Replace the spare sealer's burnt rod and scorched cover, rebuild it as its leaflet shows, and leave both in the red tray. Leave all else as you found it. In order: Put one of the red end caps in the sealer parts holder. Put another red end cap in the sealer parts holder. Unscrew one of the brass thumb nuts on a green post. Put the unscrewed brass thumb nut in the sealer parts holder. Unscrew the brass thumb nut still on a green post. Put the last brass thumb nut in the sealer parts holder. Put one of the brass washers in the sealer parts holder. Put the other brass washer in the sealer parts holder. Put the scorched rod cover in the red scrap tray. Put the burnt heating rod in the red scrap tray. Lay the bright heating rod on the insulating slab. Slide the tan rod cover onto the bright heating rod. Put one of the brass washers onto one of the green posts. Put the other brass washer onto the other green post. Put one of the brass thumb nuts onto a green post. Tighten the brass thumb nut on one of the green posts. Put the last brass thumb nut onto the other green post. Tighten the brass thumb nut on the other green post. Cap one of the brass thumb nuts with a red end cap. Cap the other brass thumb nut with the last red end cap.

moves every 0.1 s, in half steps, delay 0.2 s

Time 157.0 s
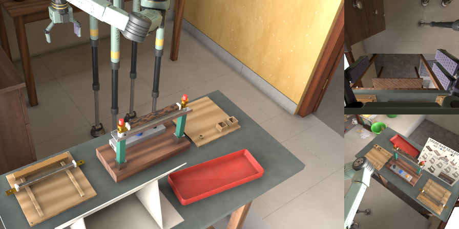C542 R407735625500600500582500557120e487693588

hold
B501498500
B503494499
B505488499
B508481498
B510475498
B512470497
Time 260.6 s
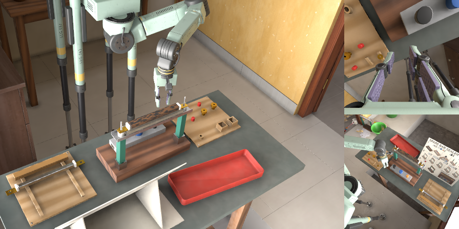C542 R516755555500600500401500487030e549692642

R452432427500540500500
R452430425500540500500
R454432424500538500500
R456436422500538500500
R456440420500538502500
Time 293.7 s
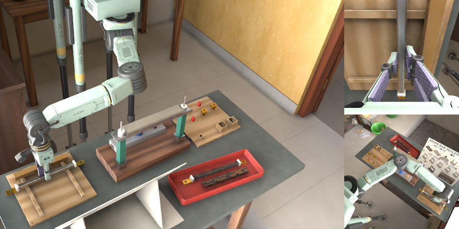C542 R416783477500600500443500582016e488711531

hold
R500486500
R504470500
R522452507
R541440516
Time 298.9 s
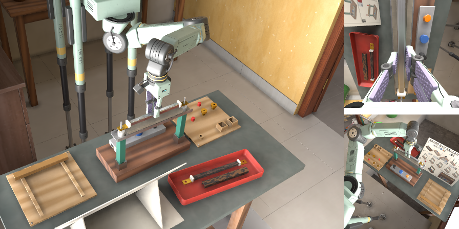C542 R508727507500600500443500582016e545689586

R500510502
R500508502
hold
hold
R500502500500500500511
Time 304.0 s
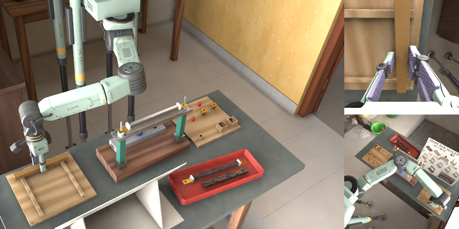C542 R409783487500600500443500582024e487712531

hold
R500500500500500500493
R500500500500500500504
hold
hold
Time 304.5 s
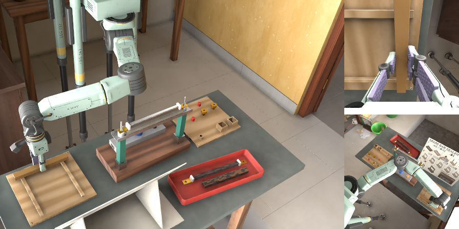C542 R409783487500600500443500582022e487712531

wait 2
R500486500
R504472500
R520456505
R542448510
R561438513
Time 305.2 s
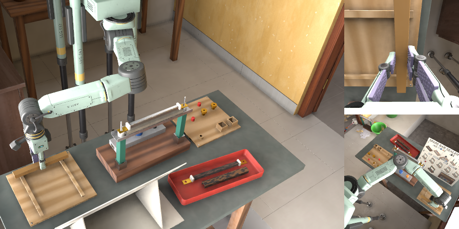C542 R410779487500600500443500582022e488710531

R573436516
R579434520
R581436520
R581434520
R581432522
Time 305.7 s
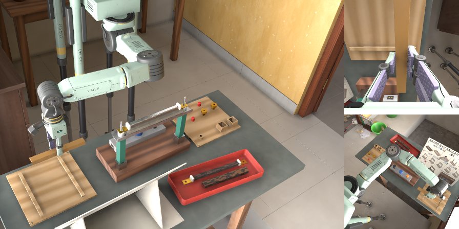C542 R425765491500600500443500582022e503701538

R579432522
R579432520
R579432520
R579432520
R579432520
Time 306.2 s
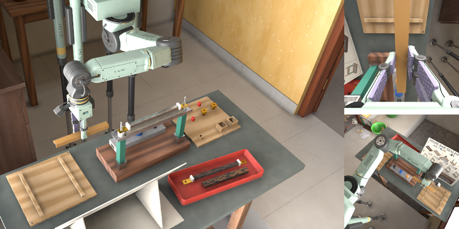C542 R449745497500600500443500582022e519692550

R581432520
R579436520
R581436518
R585438518
R587442518
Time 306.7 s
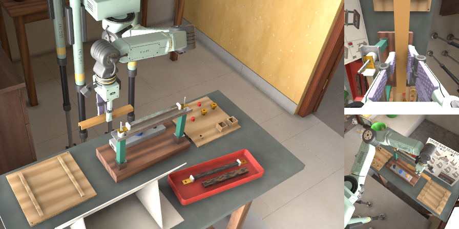C542 R468729501500600500443500582022e530686564

R591450517
R595458517
R597472513
R594490511
R576510506
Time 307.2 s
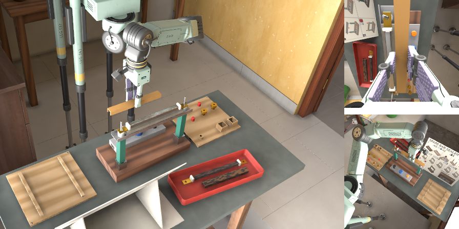C542 R494714506500600500443500582022e538683578

R552526501
R526540497
R508546498
R500532500
hold
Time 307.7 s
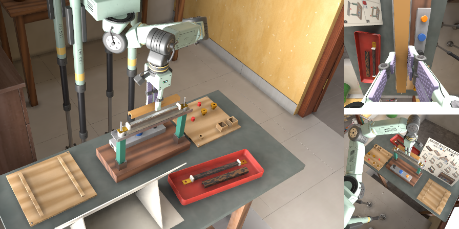C542 R509719507500600500443500582022e544688584

hold
R500500500
R500504500
R500510500
R500512500
R500512500
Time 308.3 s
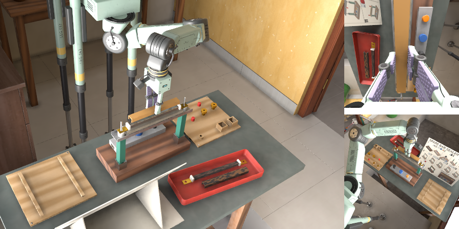C542 R509722507500600500443500582022e545690585

R500512500
R500512500
R500512500
R500510500e504512498
R500510500
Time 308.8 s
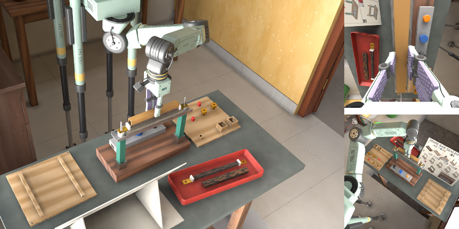C542 R508726507500600500443500582022e545691585

R500512500
R500512500
R500512500
R500508500
hold
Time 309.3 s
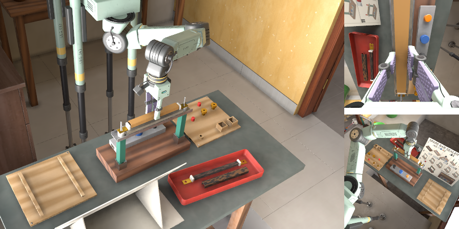C542 R509729507500600500443500582022e546694585

R500500500
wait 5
R500500500500500500510
hold
hold
hold
hold
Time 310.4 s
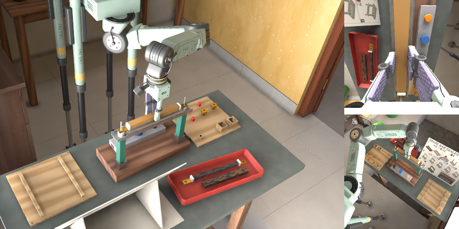C542 R509730507500600500443500582026e546694585

hold
R500480500
R500460504500498500500
R499454522500488500500
R502464544500476500500
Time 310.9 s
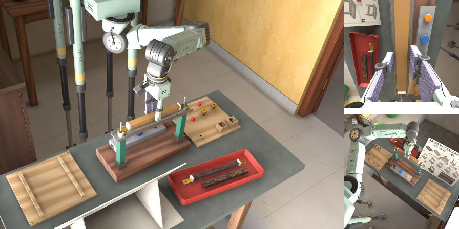C542 R509727507500600500443500582033e546693585

R504478570500466500500
R507494592500456500500
R513514603500452500500
R517530601502452502500
R521546593502454502500
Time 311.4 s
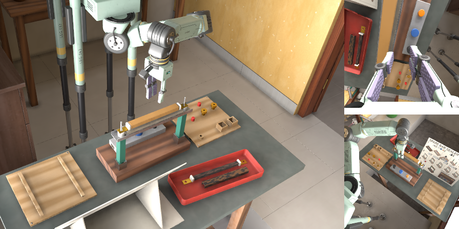C542 R510721524501600499422501563033e548688598

R526558587502452500500
R530566580502452500500
R532570572502454502500
R533576568500454502500
R535580564500452500500
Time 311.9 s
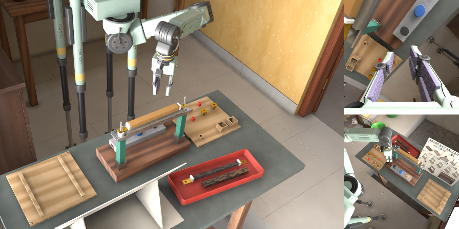C542 R516735547501600500403501524033e552692625

R535578560500452500500
R537580558502452500500
R539582556502452500500
R539584556500452500500
R535582554500454500500
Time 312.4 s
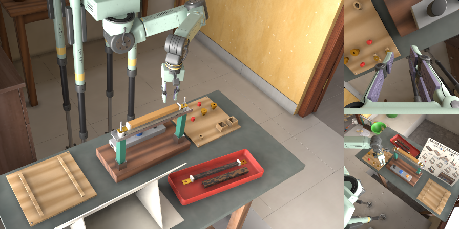C542 R526756563500600500402500480033e550701648

R532576548500458498500
R526564535500466498500
R517546523500476500500
R507526512500486500500
hold
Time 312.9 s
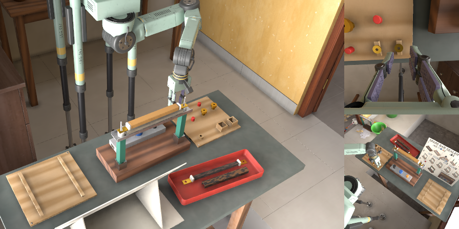C542 R534776575500600500416500446033e544709664

hold
hold
R500516500
R500534498
R500534498e506524496
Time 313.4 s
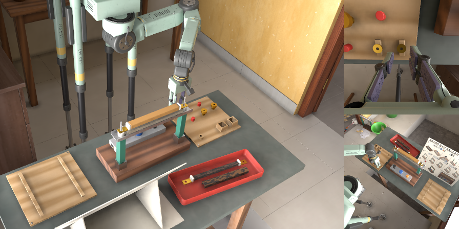C542 R535778576500600500418500443033e544711666

R500522500
R500512500
hold
R500500500
R500498502500500500484
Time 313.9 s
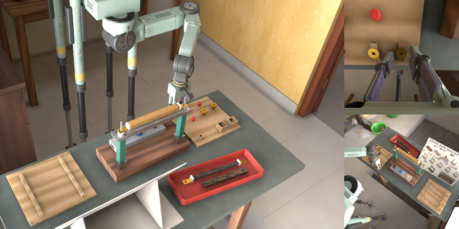C542 R535784576500600500418500443033e545715665

hold
R500500500
hold
hold
hold
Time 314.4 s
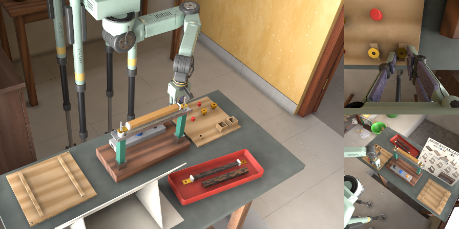C542 R535784576500600500418500443022e544715665

hold
hold
R500486500
R500470498500504498500
R501446488500520498500
R503426474500538500500
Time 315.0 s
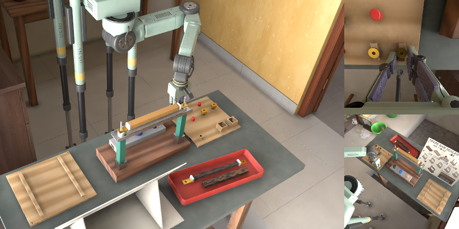C542 R535784576500600500418500443021e544714665

R508412462502550502500
R510404452502558500500
R513402449500560500500
R517402447500560500500
R519402445500560500500
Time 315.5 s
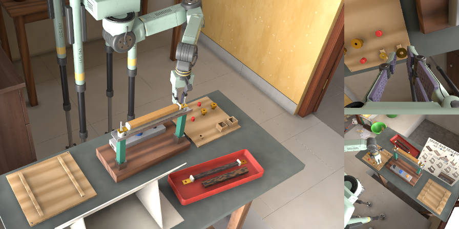C542 R536764569501600500403501474021e547705658

R519402443500562500500
R517404443502562500500e509460432
R517408441502562500500e499446432
R513408435500562500500e500452424
R510412428500560500500
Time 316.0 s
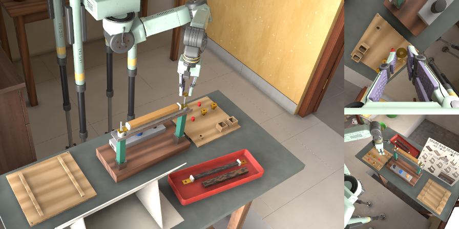C542 R540738554500600500404500528021e551696642

R502424422500560500500
R494440420500556500500
R487466431498544498500
R486490451498530498500
R491502476500516500500
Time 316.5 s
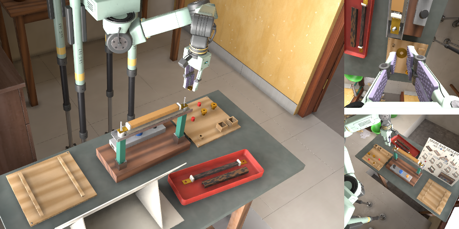C542 R542717535500600501433499574021e551688619

hold
R500502498
hold
hold
hold
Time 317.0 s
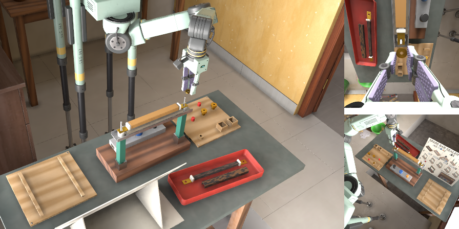C542 R540716529500600501444500583021e551687612

R498502500
R496504498
R494508496
R492508494
R492508494
R494508496
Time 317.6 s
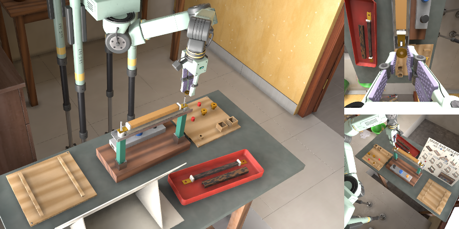C542 R539717528500600501444500583021e551688611

R494508496
R496510498
R498510498
R500512500
R500512500
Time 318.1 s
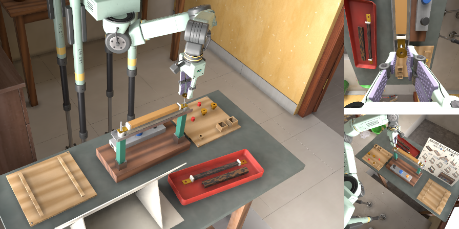C542 R537719527500600501444500583021e551689610

R500512500
R500510500
R502512500
R502512500
R500512500
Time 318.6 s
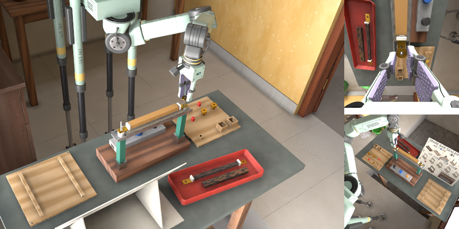C542 R537722527500600501444500583021e552690611

R500512500
R500512500
R500512500
R498510500
R500510500
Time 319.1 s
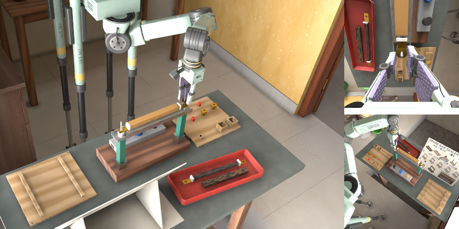C542 R537725527500600501444500583021e552692611

R500512500
R500512500
R500512500
R500512500
R500512500
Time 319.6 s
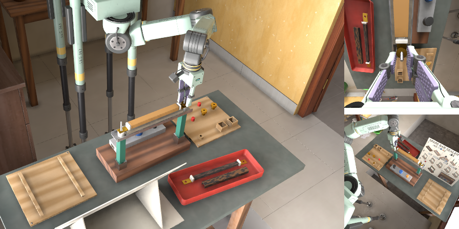C542 R537728527500600501444500583021e553693612

R500508500
R500504500
hold
hold
R500500500500500500510
R500500500500500500509
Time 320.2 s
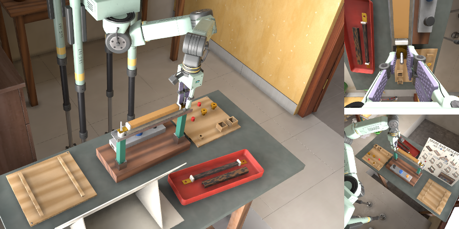C542 R537730527500600500444500583021e553694612

hold
hold
hold
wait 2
R500480500
R500458500
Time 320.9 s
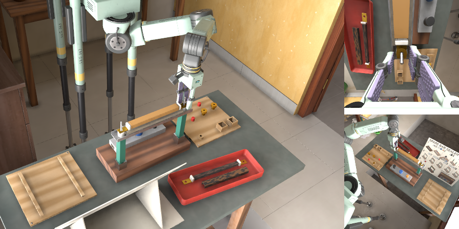C542 R537730527500600500444500583030e553694612

R500444500
R502444502498498500500
R511454511498488500500
R523468523500478500500
R534498544500466500500
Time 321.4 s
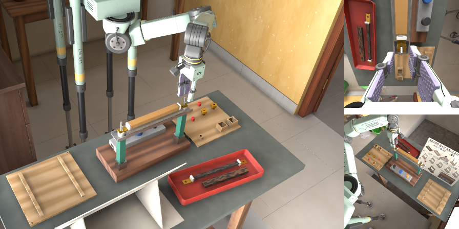C542 R537720527500600500443500582030e551689611

R541526560500456500500
R535552570500450500500
R520568571500446500500
R509580569500446500500
R505584566500446500500
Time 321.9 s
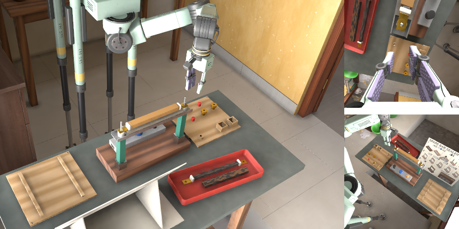C542 R546722539500600499420501559030e551689625

R501586566502446500500
R499586566500444500500
R497584564500444502500
R499588566500444502500
R499584564500446500500
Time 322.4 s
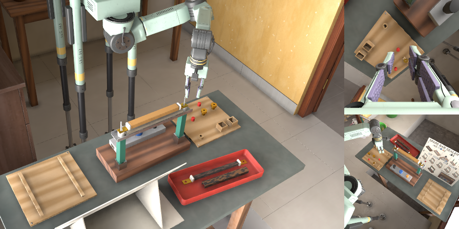C542 R547744557501600500401501513030e549696647

R499584564500446500500
R503584564500446500500
R507580562500448502500
R508564546500458500500
R505546528500472500500
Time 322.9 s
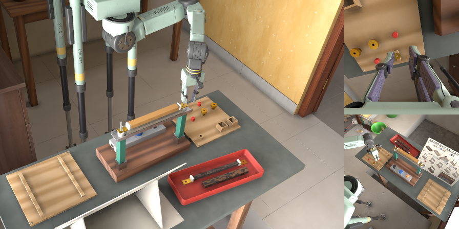C542 R547765572501600500405500468030e543704665

R501524512500486500500
hold
hold
hold
R500518500
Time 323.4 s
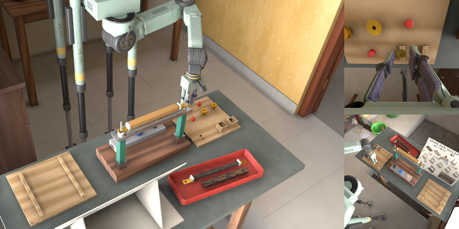C542 R548778581500600499418500443030e539708671

R500534500
R500534498
R500524498
R500512500
hold
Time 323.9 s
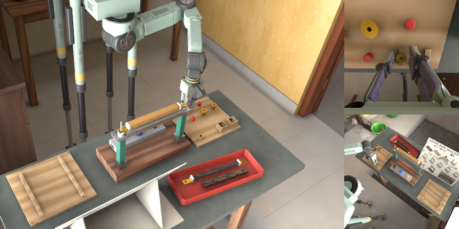C542 R548783581500600499418500443030e540710671

hold
R500498500500500500486
hold
hold
hold
hold
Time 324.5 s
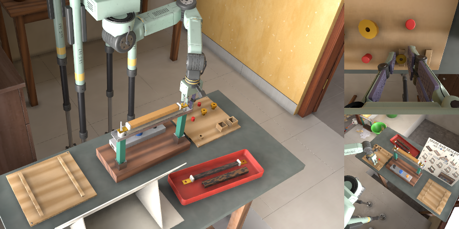C542 R548784581500600499418500443022e540711671

hold
hold
hold
R500488500
R498472498502502500500
R485450487502512500500
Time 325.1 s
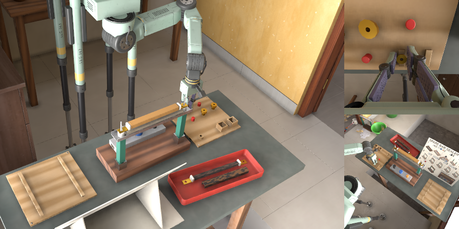C542 R548784581500600499418500443021e540711671

R467434474502524500500
R450424459500532500500
R442424449500536502500
R439424441500540502500
R441426437502540502500
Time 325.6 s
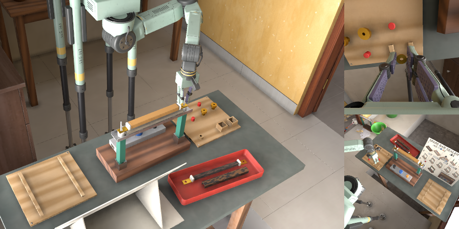C542 R540768575501600500409501459021e542704666

R441426433500538502500
R441428431500538502500
R441432429500538500500
R444434427500538500500
R446434425500538502500
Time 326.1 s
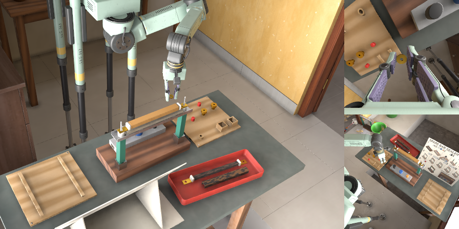C542 R525748558500600500400501493021e548694647

R446436421500540502500
R448440417500538500500
R446442413500538500500
R448446413498538500500
R448448411498538500500
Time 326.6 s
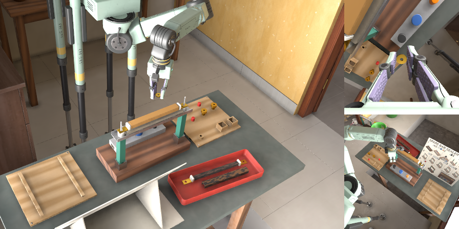C542 R510732537501600501404500528021e550685620

R450454411498538500500
R448460409498538500500
R449464405498538500500
R447470401500538500500
R449480403500538500500
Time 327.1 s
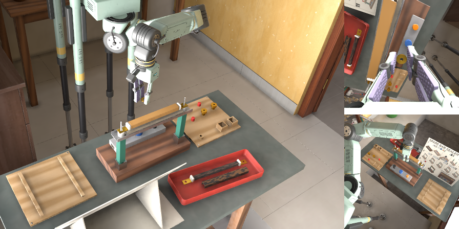C542 R498720516500600501418500557021e542680591

R451488407498536500500
R460498428496528500500
R470504452496518500500
R487506477498510500500
R496504492
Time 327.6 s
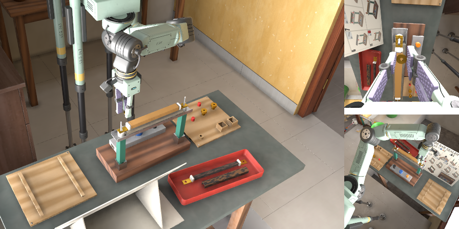C542 R483715491500600501441499581021e528680566

hold
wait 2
R498502498
R496506496
R492508494
R492508494
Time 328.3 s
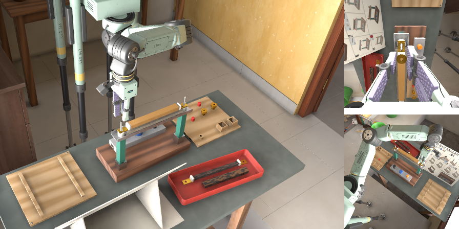C542 R482716489500600500444500583021e526681563

R494508496
R494508496
R494508496
R496510496
R498510500
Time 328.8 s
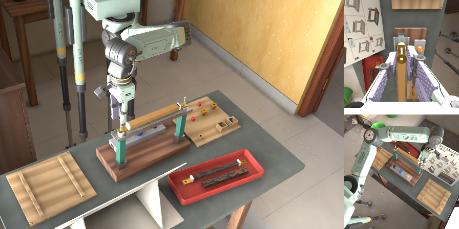C542 R481718488500600500444500583021e525682562

R500510500
R500512500
R500512500
R500512500
R500512500
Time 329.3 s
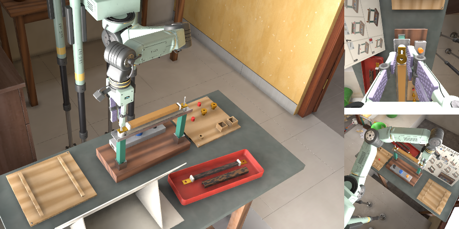C542 R480721487500600500444500583021e525683561

R500512500
R500512500
R500512500
R500512500
R500510500
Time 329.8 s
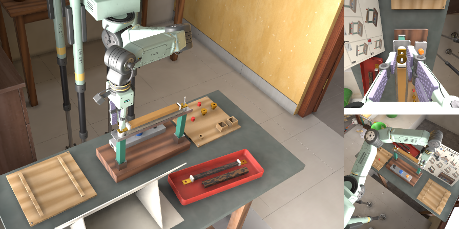C542 R480724487500600500444500583021e526684561

R500510500
R500512500
R500512500
R502512500
R502512500
